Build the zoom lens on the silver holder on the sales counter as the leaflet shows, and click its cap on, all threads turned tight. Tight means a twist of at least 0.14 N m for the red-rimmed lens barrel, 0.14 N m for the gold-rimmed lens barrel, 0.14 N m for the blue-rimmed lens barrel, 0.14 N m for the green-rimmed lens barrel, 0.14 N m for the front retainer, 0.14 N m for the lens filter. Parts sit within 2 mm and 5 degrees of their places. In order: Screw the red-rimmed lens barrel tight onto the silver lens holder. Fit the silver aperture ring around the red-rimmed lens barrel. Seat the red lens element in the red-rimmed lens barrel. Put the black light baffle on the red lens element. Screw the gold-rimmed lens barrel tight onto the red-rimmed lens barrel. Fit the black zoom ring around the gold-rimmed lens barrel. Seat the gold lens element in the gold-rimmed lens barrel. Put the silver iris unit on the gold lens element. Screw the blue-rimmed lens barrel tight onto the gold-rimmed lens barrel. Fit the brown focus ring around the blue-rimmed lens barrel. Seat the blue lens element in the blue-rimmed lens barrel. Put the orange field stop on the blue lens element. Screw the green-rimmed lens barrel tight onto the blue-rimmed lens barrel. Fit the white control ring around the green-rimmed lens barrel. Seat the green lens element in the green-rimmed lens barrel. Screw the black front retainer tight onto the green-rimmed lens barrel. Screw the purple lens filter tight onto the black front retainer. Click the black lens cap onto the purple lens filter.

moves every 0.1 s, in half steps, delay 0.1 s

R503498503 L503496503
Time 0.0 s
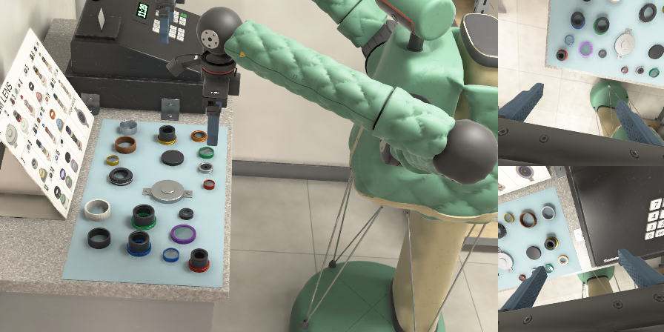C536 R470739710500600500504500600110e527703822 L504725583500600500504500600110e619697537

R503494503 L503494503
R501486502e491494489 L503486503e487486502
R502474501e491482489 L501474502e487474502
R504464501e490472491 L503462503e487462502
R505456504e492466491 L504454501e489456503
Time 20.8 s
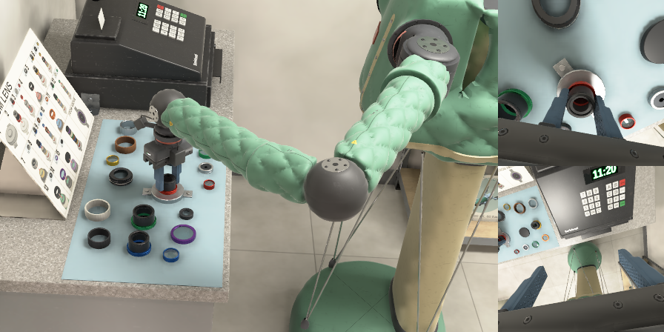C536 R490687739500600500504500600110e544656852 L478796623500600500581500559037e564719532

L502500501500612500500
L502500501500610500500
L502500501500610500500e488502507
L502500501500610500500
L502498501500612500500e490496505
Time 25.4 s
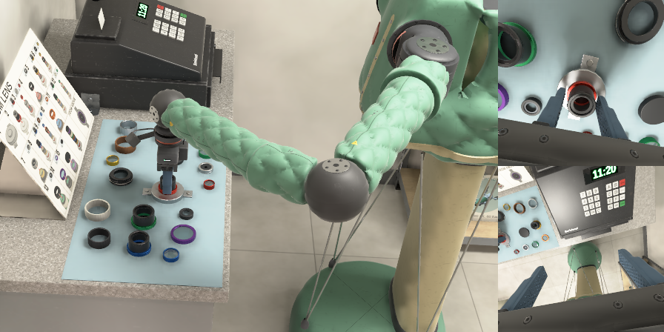C536 R490687740500600500504500600110e544656852 L478796622500600500498500600046e564719531

L503496503500500500486
hold
hold
hold
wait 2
L502496501500522500495
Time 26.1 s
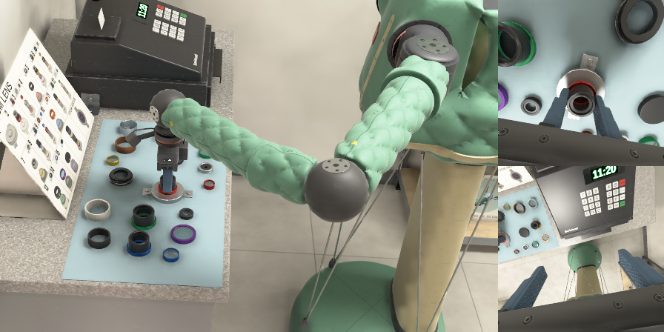C536 R490687740500600500504500600110e544656852 L479796622500600500498500600037e564719531

L502496501500562500500
L501496502500592500500e488502507
L501496502500602500500
L501496502500604500500e488498507
L501496502500604500500
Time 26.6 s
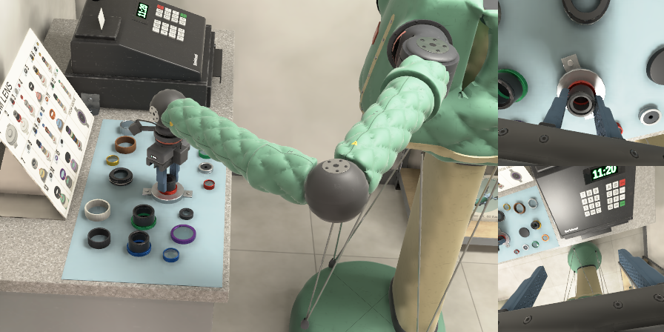C536 R490687739500600500504500600110e544656852 L479796622500600500561500579037e564719531

L501496502500602500500
L501496502500602500500e490496505
L503496503500604500500
L503496503500606500500
L503496503500602500500e488502507
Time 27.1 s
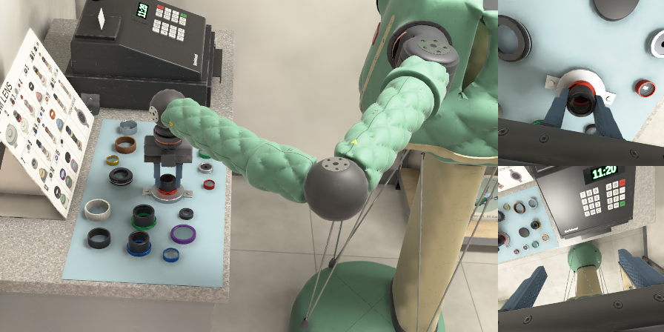C536 R490688740500600500504500600110e544657852 L478796622500600500600500498037e564718531

L503496503500604500500
L503496503500604500500e488498507
L503496503500604500500
L503496503500604500500
Re489506488 L504496501500604500500e490498505
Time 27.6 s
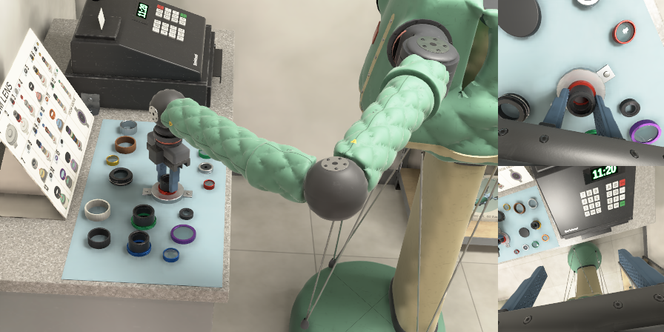C536 R490687740500600500504500600110e544656852 L478796622500600500557500418037e564718531

L504496501500604500500
L504496501500602500500
L504496501500604500500e490500505
L504496501500604500500
L504496501500582500500
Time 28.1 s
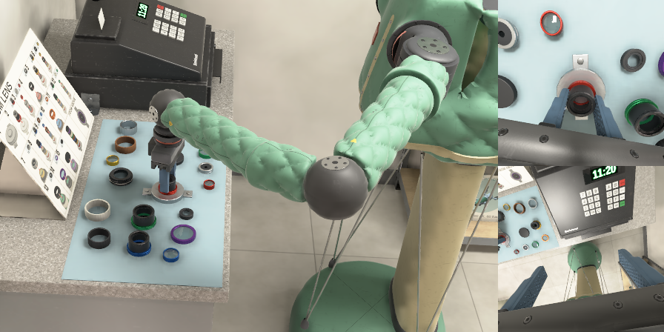C536 R490688740500600500504500600110e544656852 L478796623500600500466500406037e564718532

L504496501500540500500
hold
hold
L504496501500500500510
hold
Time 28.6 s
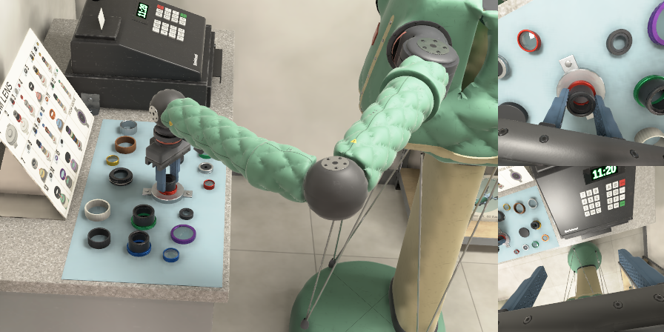C536 R490687740500600500504500600110e544656852 L478796623500600500442500419037e564718531

hold
hold
L501498502500492500500
L501498502500458500500e488498507
L501496502500420500500
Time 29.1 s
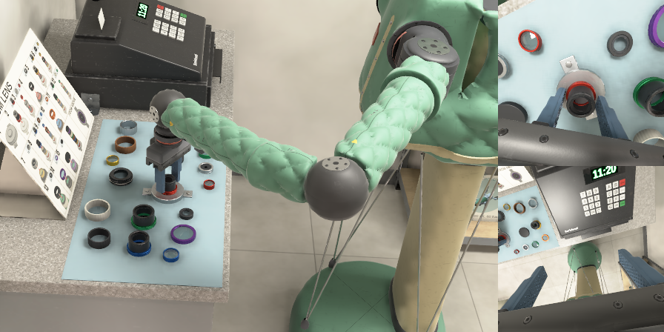C536 R490687740500600500504500600110e544656851 L479796622500600500446500416047e564718531

L502496501500400500500
L504496501500398500500e490500505
L504498501500396500500
L501496502500396500500
L501498502500396500500e488504507
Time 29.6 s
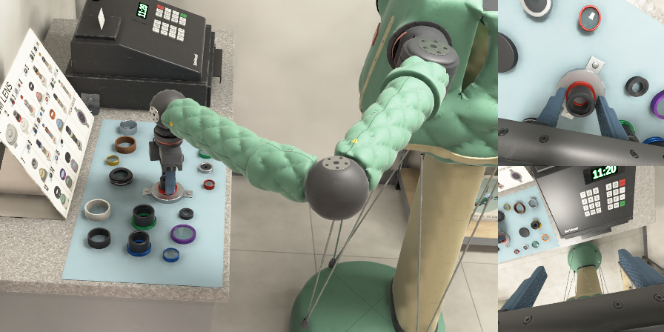C536 R490687740500600500504500600110e544657851 L479796622500600501532500405047e564718531

L501496502498396499500
L501496502498396499500
L503496503500398500500e488504507
L504496501500396500500
L502496501500396500500e490498505
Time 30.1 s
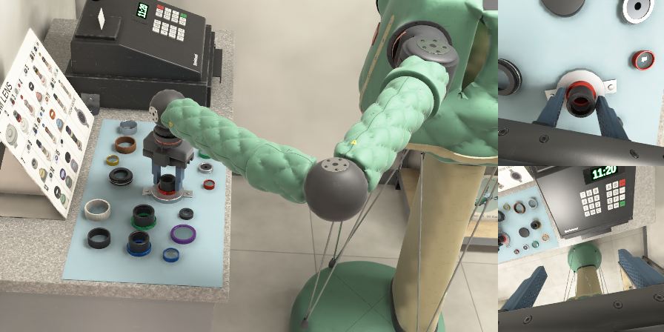C536 R490687740500600500504500600110e544656852 L479796623500600500596500471047e564719531

L502498501500398500500
L501494502500396500500
L503496503500396500500e488504507
L503498503500398500500
L501498502500398500500
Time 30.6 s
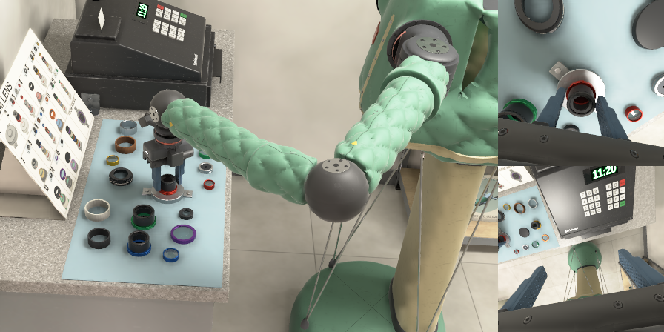C536 R490687740500600500504500600110e544656852 L479796622500600500580500561047e564719531

Re490506491 L502498501500398500500e488502507
L501496502500398500500
L503494503500404500500
L503496503500438500500
L502496501500476500500
